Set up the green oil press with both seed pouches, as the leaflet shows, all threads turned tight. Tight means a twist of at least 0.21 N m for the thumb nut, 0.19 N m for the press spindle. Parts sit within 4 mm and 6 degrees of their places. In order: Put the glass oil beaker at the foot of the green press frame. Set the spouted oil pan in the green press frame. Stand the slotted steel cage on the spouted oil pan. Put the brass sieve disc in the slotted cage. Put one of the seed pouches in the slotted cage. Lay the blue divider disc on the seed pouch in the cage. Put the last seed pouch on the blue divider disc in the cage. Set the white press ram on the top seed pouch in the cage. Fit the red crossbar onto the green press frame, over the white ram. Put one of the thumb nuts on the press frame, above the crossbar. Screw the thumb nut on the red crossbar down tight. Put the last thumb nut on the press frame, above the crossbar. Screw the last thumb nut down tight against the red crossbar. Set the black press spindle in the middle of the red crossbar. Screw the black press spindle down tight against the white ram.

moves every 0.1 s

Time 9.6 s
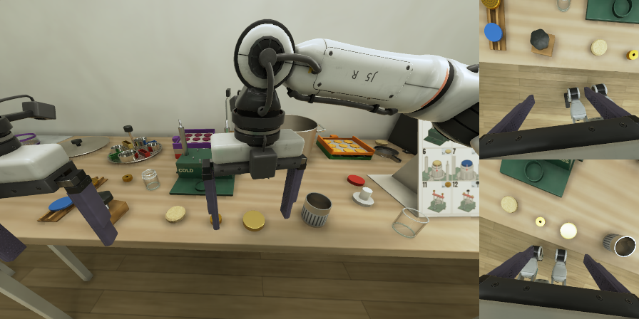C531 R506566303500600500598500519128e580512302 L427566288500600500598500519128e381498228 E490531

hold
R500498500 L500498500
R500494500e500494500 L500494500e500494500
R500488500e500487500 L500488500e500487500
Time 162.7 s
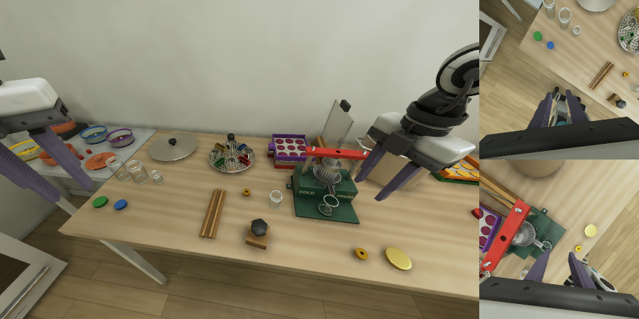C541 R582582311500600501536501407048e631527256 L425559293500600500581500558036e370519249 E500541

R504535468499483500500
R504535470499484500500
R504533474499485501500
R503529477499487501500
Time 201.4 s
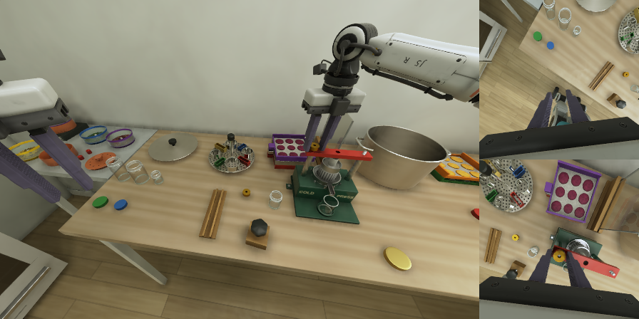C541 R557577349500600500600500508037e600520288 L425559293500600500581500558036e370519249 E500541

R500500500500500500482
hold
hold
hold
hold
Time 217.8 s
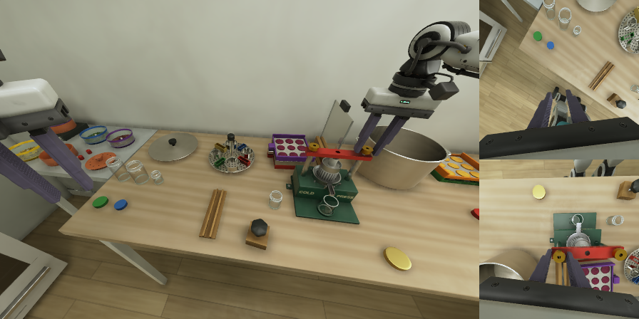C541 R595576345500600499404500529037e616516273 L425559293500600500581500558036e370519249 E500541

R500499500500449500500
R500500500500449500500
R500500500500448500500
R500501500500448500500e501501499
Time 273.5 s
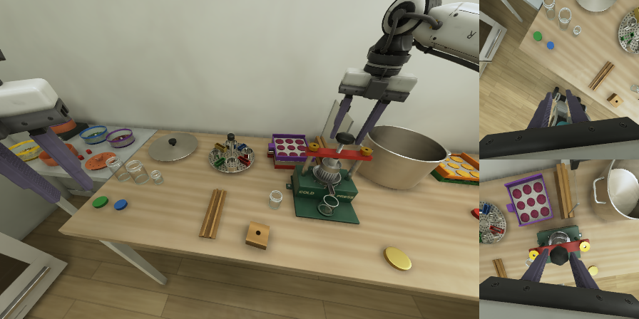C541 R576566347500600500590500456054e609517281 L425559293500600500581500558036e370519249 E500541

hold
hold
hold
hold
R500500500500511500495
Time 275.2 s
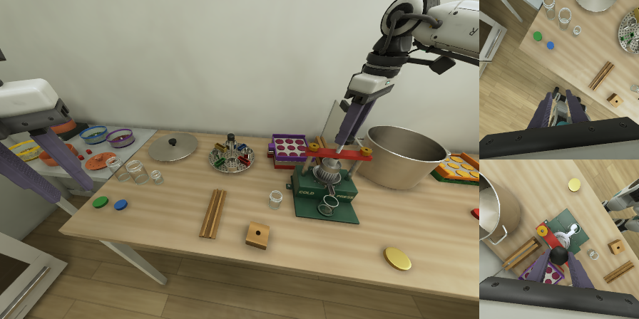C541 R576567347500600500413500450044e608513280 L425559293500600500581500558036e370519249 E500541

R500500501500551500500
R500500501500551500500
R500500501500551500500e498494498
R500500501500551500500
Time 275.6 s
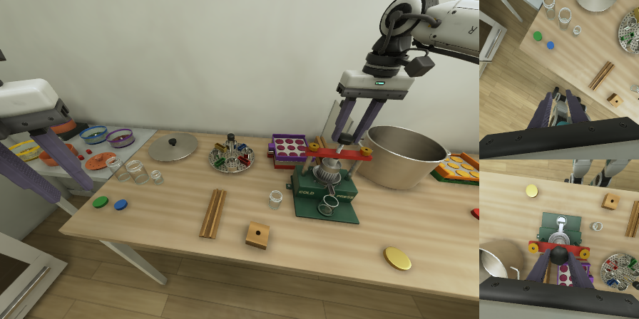C541 R576567347500600499403500525044e607511280 L425559293500600500581500558036e370519249 E500541

R500500501501551500500
R500500501501551500500
R500500501500551500500
R500500501500551500500
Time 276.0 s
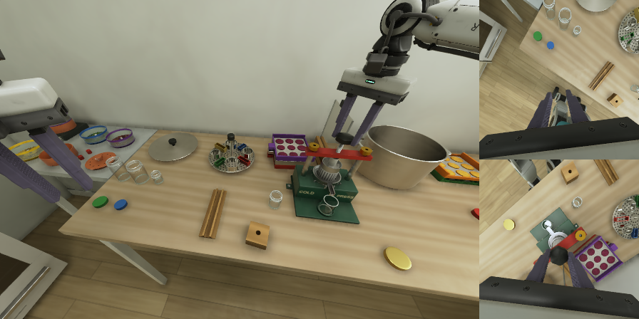C541 R576567347500600499449500586044e607510280 L425559293500600500581500558036e370519249 E500541

R500500500500551500500e499493497
R500500500500551500500
R500500500500551500500
R500500500500551500500
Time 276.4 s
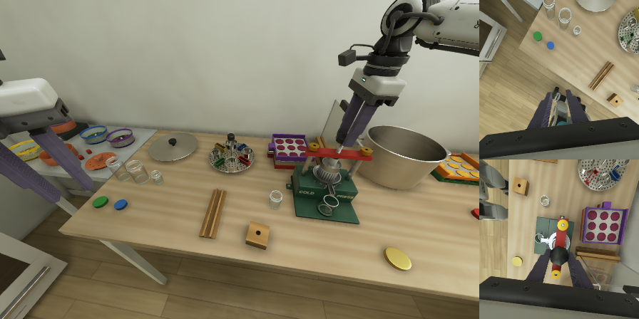C541 R576567347500600500524500597044e607507279 L425559293500600500581500558036e370519249 E500541

R500500500500551500500
R500500500500540500510
R500500500500520500500
hold
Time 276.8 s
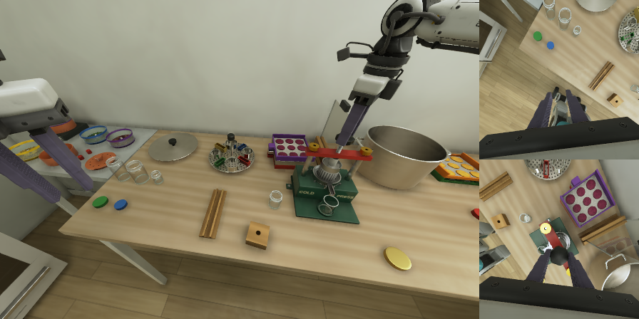C541 R576567347500600500571500570044e606506278 L425559293500600500581500558036e370519249 E500541

hold
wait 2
R500500500
hold
hold
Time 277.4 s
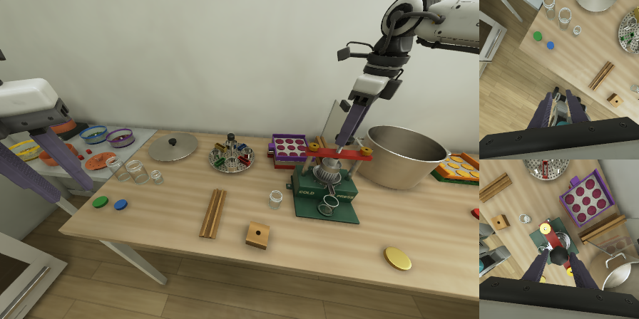C541 R576567347500600500572500569054e606506278 L425559293500600500581500558036e370519249 E500541

R500500500500479500500
R500500500500457500500e500501501
R500500500500450500500
R500500500500449500500
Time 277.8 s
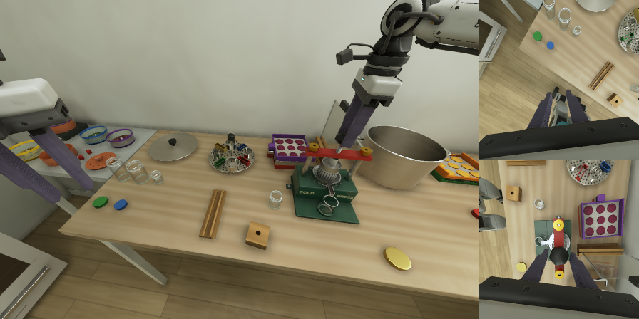C541 R576567347500600500519500598054e606507279 L425559293500600500581500558036e370519249 E500541

R500500500500449500500
R500500500500452500500
R500500501501464500500
R500500500501476500500
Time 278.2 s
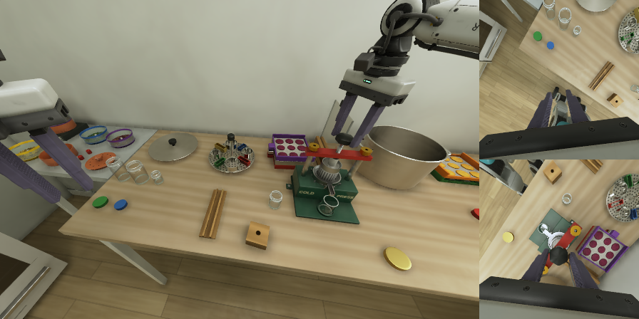C541 R576567347500600500458500591054e607509279 L425559293500600500581500558036e370519249 E500541

R500500500500482500500
R501500500500483500500
R500500500500483500500
R500500500500481500500
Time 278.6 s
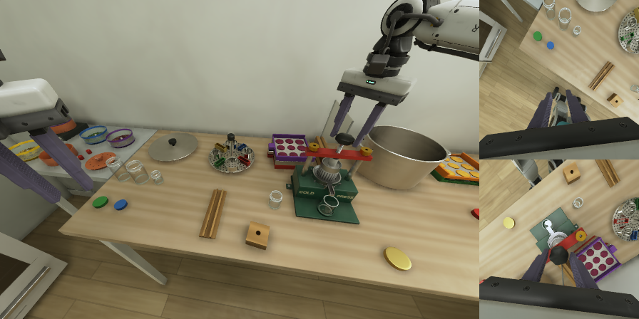C541 R576567347500600500435500576054e607510280 L425559293500600500581500558036e370519249 E500541

R500500500500470500500
R500500500500459500500e500500500
R500500500500465500500
R500500500500476500500
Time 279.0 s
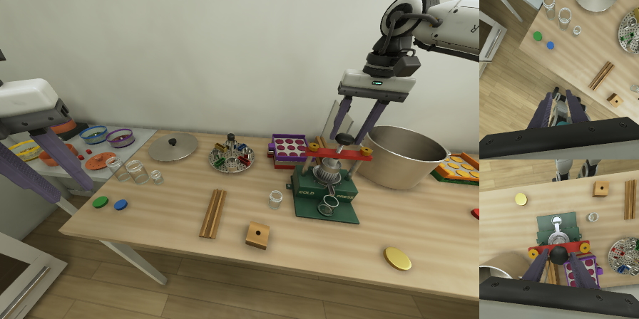C541 R576567347500600500406500535054e607511280 L425559293500600500581500558036e370519249 E500541

R500500500500482500500
R500500500500484500500
R500500500500484500500
R500501500500481500500
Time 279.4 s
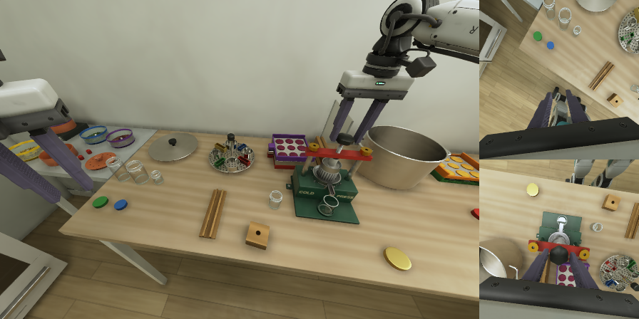C541 R576567347500600500400500509054e608512280 L425559293500600500581500558036e370519249 E500541

R500500500500469500500
R500500500500456500500
R500500500500450500500
R500500500500449500500
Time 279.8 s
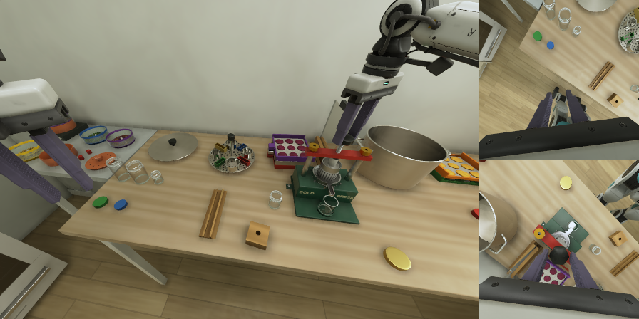C541 R576567347500600500416500446054e608513281 L425559293500600500581500558036e370519249 E500541

R500500500500449500500e500501500
R500500500500450500500
R500500500500450500500
R500500500500449500500
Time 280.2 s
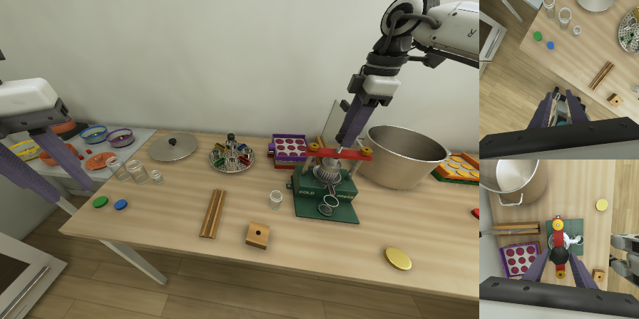C541 R576567347500600500468500405054e608514281 L425559293500600500581500558036e370519249 E500541

R500500500500449500500
R500500500500451500500
R500500500500463500500
R500500500500477500500
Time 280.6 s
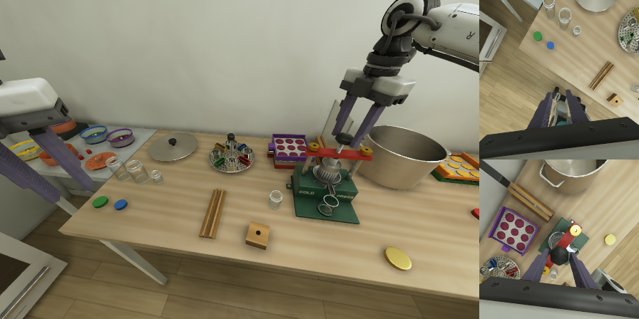C541 R576567347500600500539500408054e609516281 L425559293500600500581500558036e370519249 E500541

R500500500500483500500e499497500
R500500500500483500500
R500500500500483500500
R500500500500481500500
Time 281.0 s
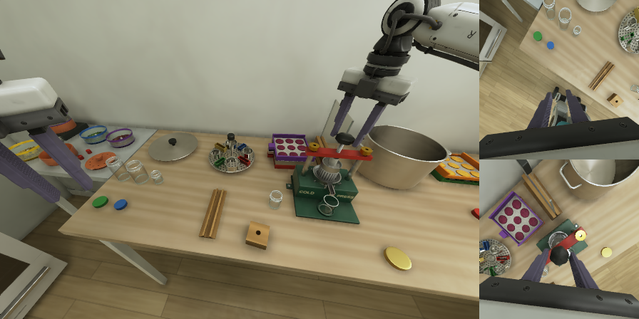C541 R576567347500600500562500422054e608516281 L425559293500600500581500558036e370519249 E500541

R500500500500469500500
R500500500500460500500
R500500500500472500500
hold
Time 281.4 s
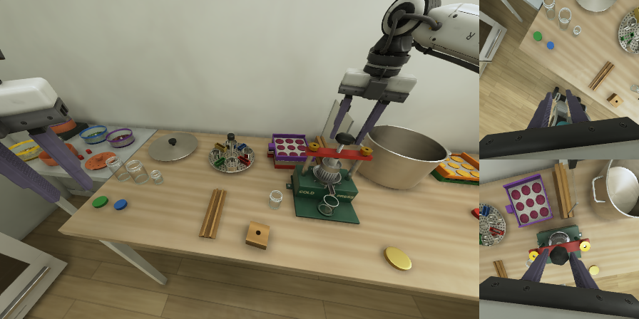C541 R576567347500600500589501455054e609517281 L425559293500600500581500558036e370519249 E500541

hold
R500500500500500500485
hold
hold
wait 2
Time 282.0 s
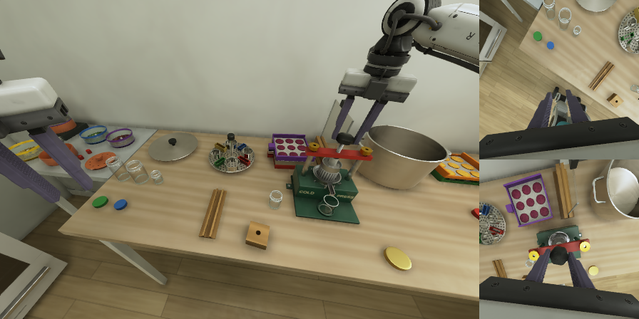C541 R576567347500600500590500455045e609517281 L425559293500600500581500558036e370519249 E500541

hold
R500500500500504500500
R500500500500522500500
R500500500500541500500
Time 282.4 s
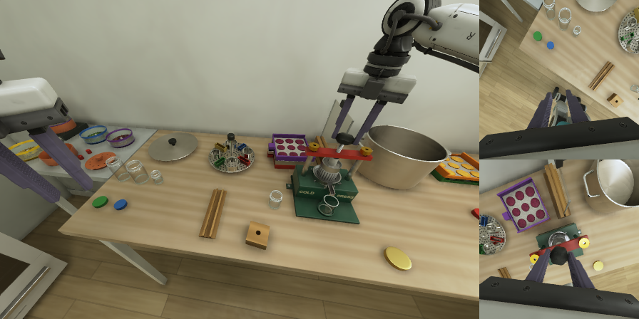C541 R576567347500600500582500443045e609517281 L425559293500600500581500558036e370519249 E500541

R500500500500549500500e499495500
R499500500500551500500
R499500500500551500500
R499500500500551500500
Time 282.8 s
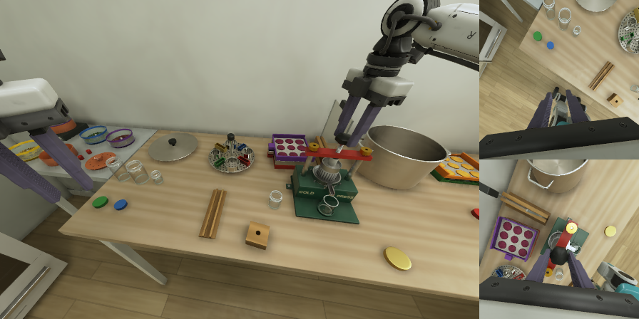C541 R576567347500600500510500401045e608516281 L425559293500600500581500558036e370519249 E500541

R499500500500551500500
R499500500500551500500e498494499
R499500500500551500500
R499500500500551500500
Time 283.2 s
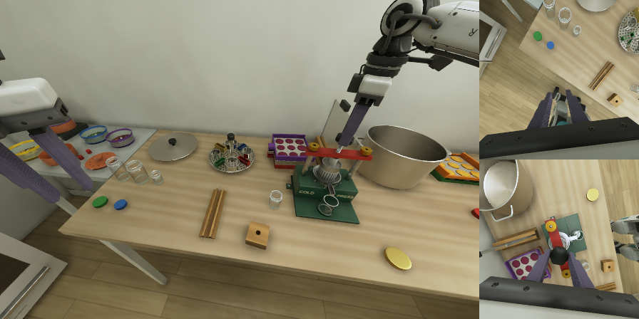C541 R576567347500600500437500422045e608514281 L425559293500600500581500558036e370519249 E500541

R500500501500551500500
R500500501500551500500
R499500501500551500500
R500500501500551500500e499494498
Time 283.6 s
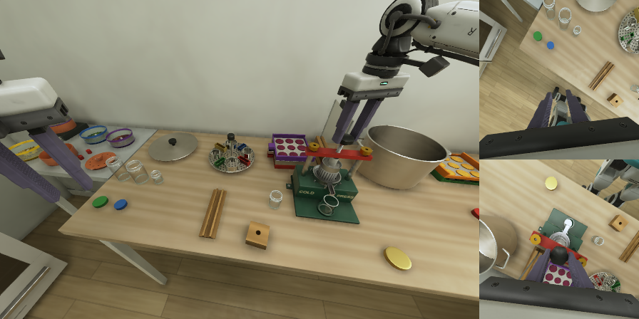C541 R576567347500600500401500488045e608513281 L425559293500600500581500558036e370519249 E500541

R500500501500551500500
R500500501500551500500
R500500501501551500500
R500500501501551500500
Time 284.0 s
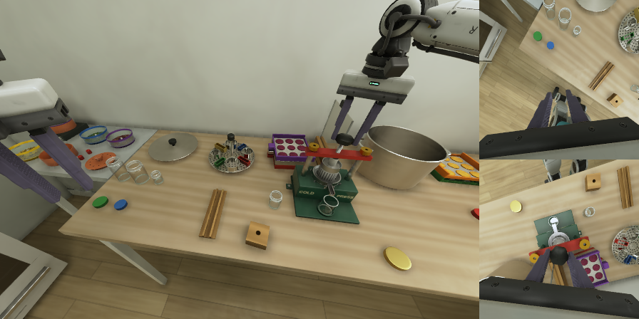C541 R576567347500600500421500561045e607511280 L425559293500600500581500558036e370519249 E500541

R500500501500551500500
R500500501500551500500e498493498
R500500501501551500500
R500500501501551500500
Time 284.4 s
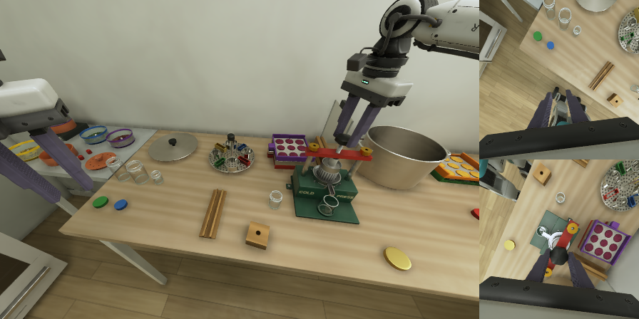C541 R576567347500600500487500599045e607509279 L425559293500600500581500558036e370519249 E500541

R500500501500551500500
R500500501500551500500
R500500500501551500500
R500500500500547500510
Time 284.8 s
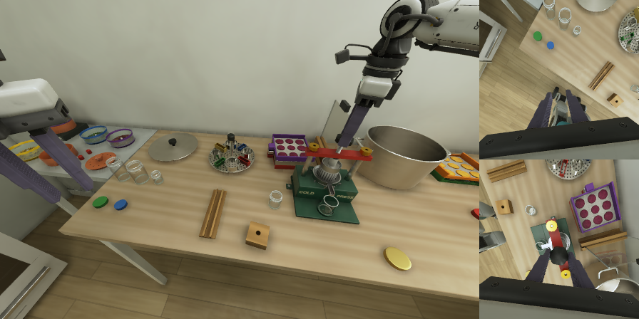C541 R576567347500600500560500580045e607507279 L425559293500600500581500558036e370519249 E500541

R500500500500530500509e497494499
R500500500500511500500
R500500500500502500500
hold
hold
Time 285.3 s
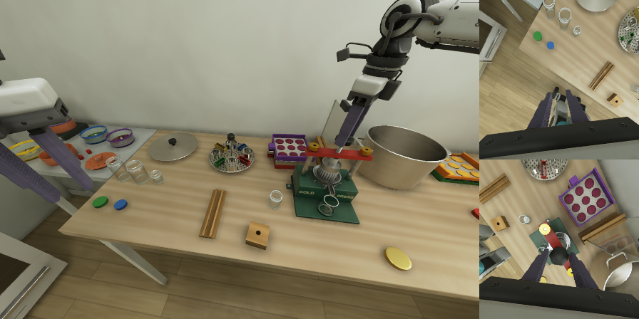C541 R576567347500600500573500568054e606506278 L425559293500600500581500558036e370519249 E500541

hold
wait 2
R500500500500478500500
R500500500500457500500
R500501500500450500500
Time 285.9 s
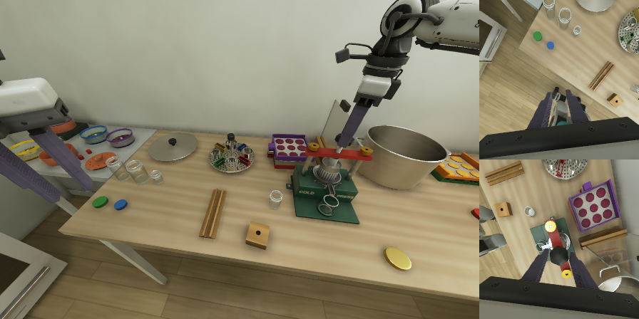C541 R576567347500600500548500588054e606507279 L425559293500600500581500558036e370519249 E500541

R500500500500449500500
R500500500500449500500
R500500500500449500500
R500500500500449500500
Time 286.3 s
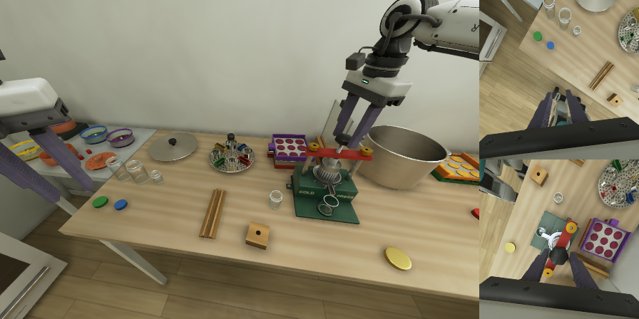C541 R576567347500600499472500596054e607510280 L425559293500600500581500558036e370519249 E500541

R500500500501449500500e501501500
R500500500501449500500
R500500500500449500500
R500500500500449500500
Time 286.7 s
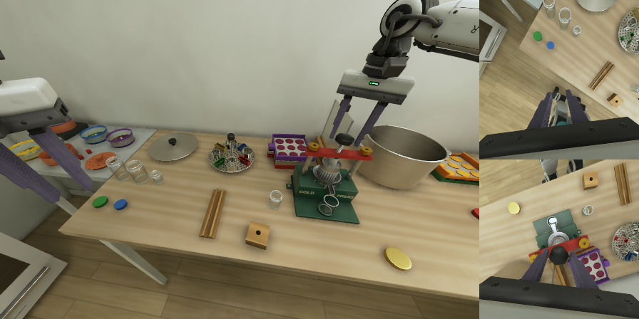C541 R576567347500600500413500549054e607511280 L425559293500600500581500558036e370519249 E500541

R500500500500452500500
R500500500500464500500
R500500500500476500500
R501500500500482500500
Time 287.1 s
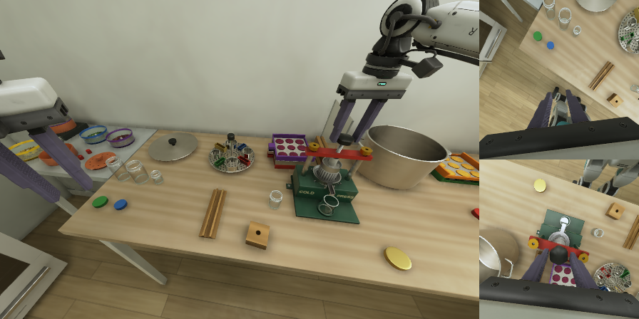C541 R576567347500600500400500498054e608513280 L425559293500600500581500558036e370519249 E500541

R500500500500483500500
R500500500500484500500
R500500500500481500500
R500500500500469500500e500499500
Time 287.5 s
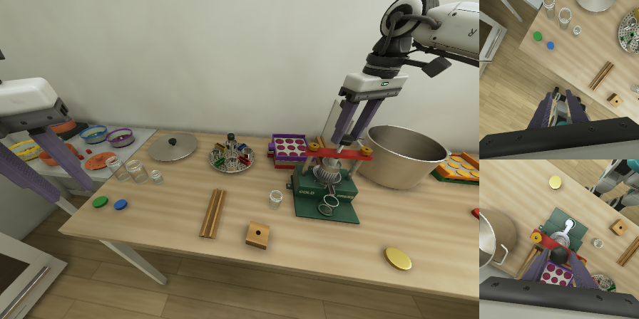C541 R576567347500600500404500472054e608513281 L425559293500600500581500558036e370519249 E500541

R500500500500456500500
R499500500500450500500
R500501500500449500500
R500500500500449500500
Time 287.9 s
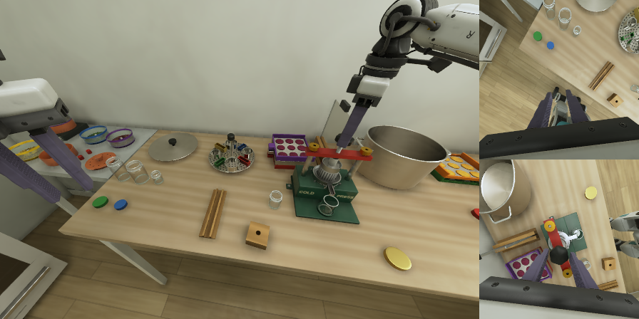C541 R576567347500600500442500418054e608515281 L425559293500600500581500558036e370519249 E500541

R500500500500449500500
R500500500500449500500e500500500
R500500500500449500500
R500500500500449500500
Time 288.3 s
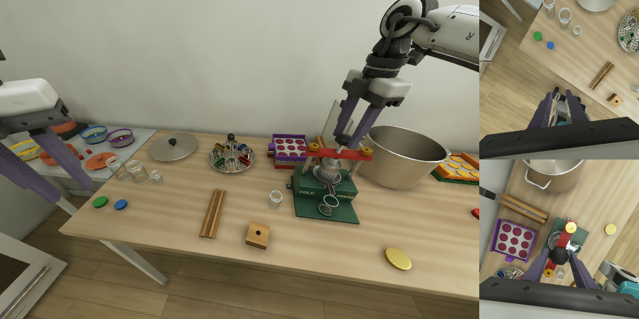C541 R576567347500600500526500403054e608516281 L425559293500600500581500558036e370519249 E500541

R500500500500452500500
R500500500500464500500
R500500500500476500500
R500500500500482500500
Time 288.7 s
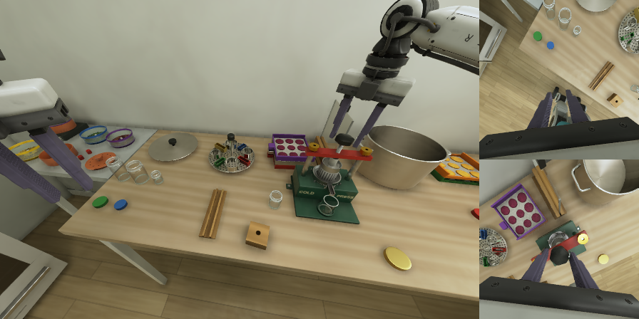C541 R576567347500600500574500432054e609517281 L425559293500600500581500558036e370519249 E500541

R500500500500484500500
R501500500500484500500
R501500500500485500500
R500500500500491500500
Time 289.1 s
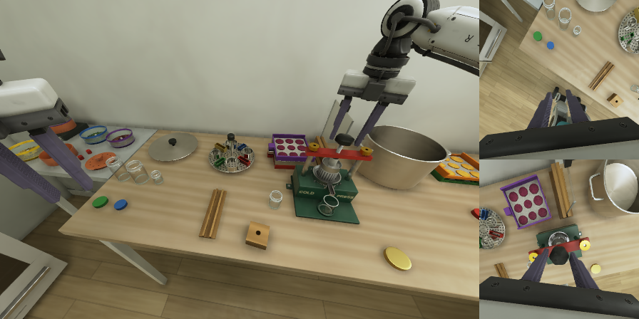C541 R576567347500600500588500452054e609518282 L425559293500600500581500558036e370519249 E500541

R500500500500497500500
hold
R500500500500500500485
hold
hold
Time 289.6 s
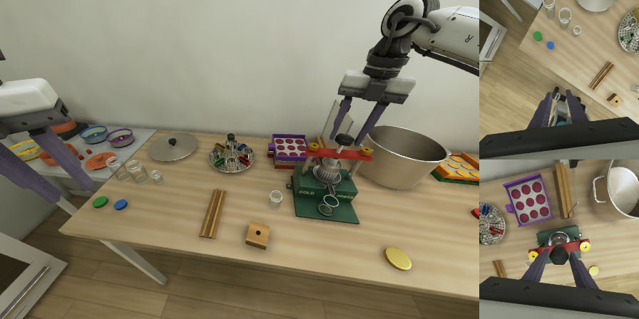C541 R576567347500600500589500455054e609518282 L425559293500600500581500558036e370519249 E500541

hold
hold
hold
R500500500500504500500
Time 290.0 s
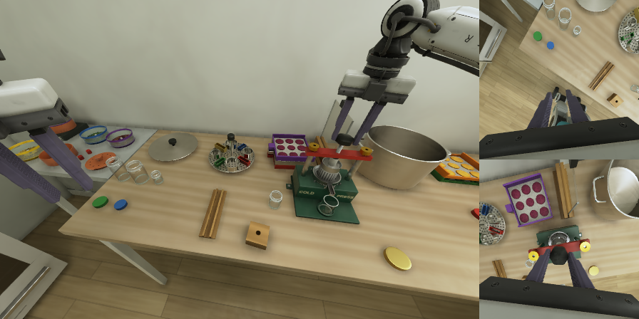C541 R576567347500600500589500454044e609518282 L425559293500600500581500558036e370519249 E500541

R500500500500522500500
R500500500500541500500e499495499
R500500500500549500500
R500500500500550500500
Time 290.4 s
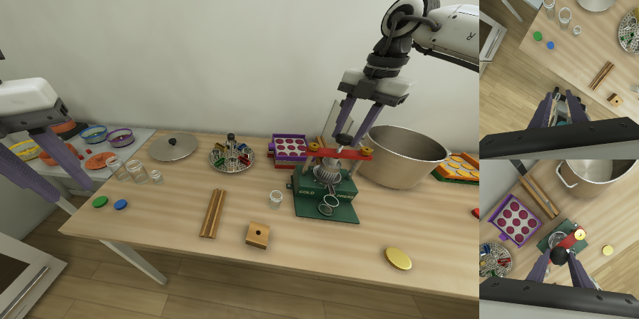C541 R576567347500600500547500412044e609516281 L425559293500600500581500558036e370519249 E500541

R500500500500551500500
R500500500500551500500
R500500500500551500500e498494501
R499500500500551500500
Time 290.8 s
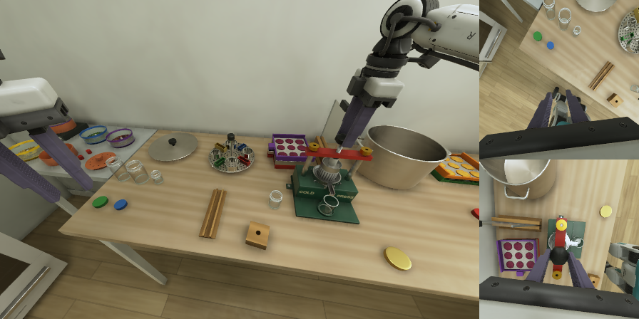C541 R576568347500600500472500404044e609515281 L425559293500600500581500558036e370519249 E500541

R500500500500551500500
R500500500500551500500
R500500500500551500500
R500500501500551500500
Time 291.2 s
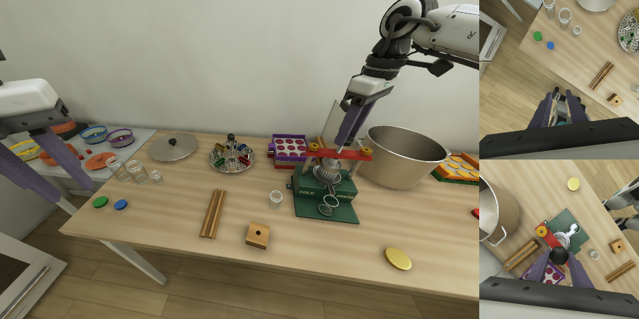C541 R576568347500600500413500451044e608514281 L425559293500600500581500558036e370519249 E500541

R500500501500551500500e498494499
R500500501500551500500
R500500501500551500500
R500500501500551500500
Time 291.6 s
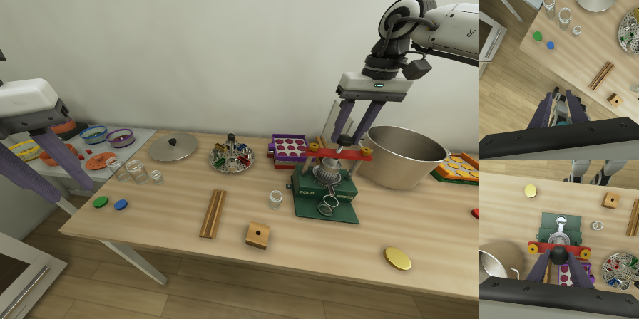C541 R576568347500600500404500527044e608512280 L425559293500600500581500558036e370519249 E500541

R500500501500551500500
R500500501501551500500e499494498
R500500501501551500500
R500500501500551500500
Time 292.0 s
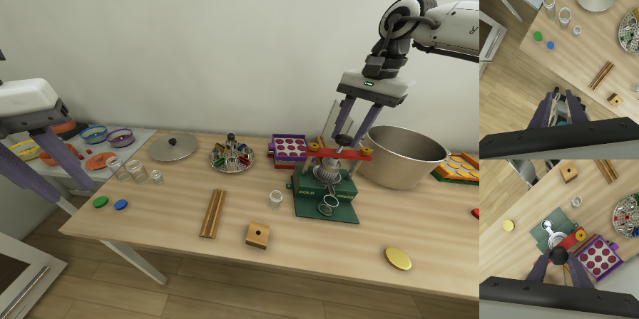C541 R576568347500600500450500587044e607510280 L425559293500600500581500558036e370519249 E500541

R500500501500551500500
R500500500501551500500
R500500500500551500500e499493497
R500500501500551500500
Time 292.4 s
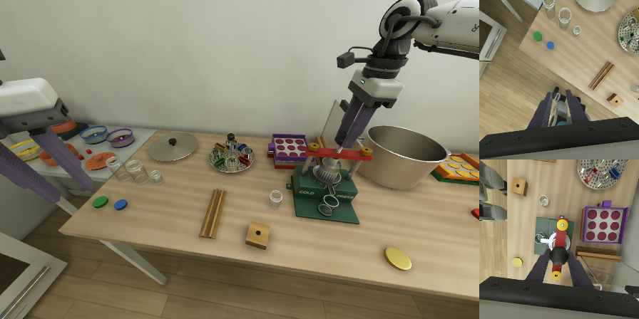C541 R576568347500600500516500599044e607508279 L425559293500600500581500558036e370519249 E500541

R500500500500551500500
R500500500500547500510
R500500500500530500500
R500500500500512500500
